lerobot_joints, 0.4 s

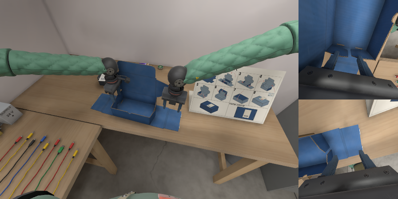R joints 107 37 -125 128 -95 62 -76, 565 -101 114, 0 1 -100, -28 -96 0, 65. L joints 91 51 -109 117 82 -74 -39, 665 219 85, -1 1 -100, -96 27 1, 56. Torso joints 760. Base. Head 2 48. Camera 137 3 657, 67 2 -75, 3 -100 0
{"right_j1.pos": 106.9, "right_j2.pos": 36.7, "right_j3.pos": -125.2, "right_j4.pos": 128.0, "right_j5.pos": -94.6, "right_j6.pos": 61.9, "right_j7.pos": -75.8, "right_grip.pos": 59, "left_j1.pos": 91.3, "left_j2.pos": 51.0, "left_j3.pos": -109.3, "left_j4.pos": 116.7, "left_j5.pos": 82.2, "left_j6.pos": -73.9, "left_j7.pos": -39.2, "left_grip.pos": 51, "t1.pos": 759.8, "forward.pos": 0.0, "left.pos": 0.0, "turn_left.pos": 0.0, "pan.pos": 2.0, "tilt.pos": 48.0}

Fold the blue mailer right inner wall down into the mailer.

{"right_j1.pos": 108.0, "right_j2.pos": 48.2, "right_j3.pos": -131.6, "right_j4.pos": 132.1, "right_j5.pos": -99.8, "right_j6.pos": 61.6, "right_j7.pos": -82.1, "right_grip.pos": 52, "left_j1.pos": 90.1, "left_j2.pos": 50.5, "left_j3.pos": -109.9, "left_j4.pos": 115.5, "left_j5.pos": 82.5, "left_j6.pos": -73.2, "left_j7.pos": -39.9, "left_grip.pos": 55, "t1.pos": 757.4, "forward.pos": 0.0, "left.pos": 0.0, "turn_left.pos": 0.0, "pan.pos": 2.1, "tilt.pos": 47.9}
